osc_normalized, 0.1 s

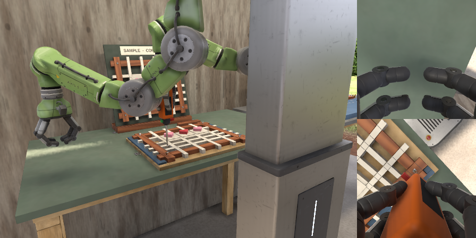R 297 140 1058, 0 0 -100, -72 69 0, 19, tips 19 -18 145, 18 18 145, -18 17 145, -18 -18 145. L 371 485 966, 0 0 -100, -21 98 0, 14, tips 19 15 131, 18 -15 131, -18 -15 131, -18 15 130. Base. Camera -432 502 1210, 85 -48 -24, -50 -87 -3

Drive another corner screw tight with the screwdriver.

[0.020, -0.009, -0.040, 0.000, 0.000, 0.000, 0.92, 0.000, 0.000, 0.000, 0.000, 0.000, 0.000, 0.000, 0.000, 0.000, 0.000, 0.000, 0.000, 0.000, 0.000, 0.000, 0.000, 0.000, 0.000, 0.77, 0.000, 0.000, 0.000, 0.000, 0.000, 0.000, 0.000, 0.000, 0.000, 0.000, 0.000, 0.000, 0.000, 0.000, 0.000]
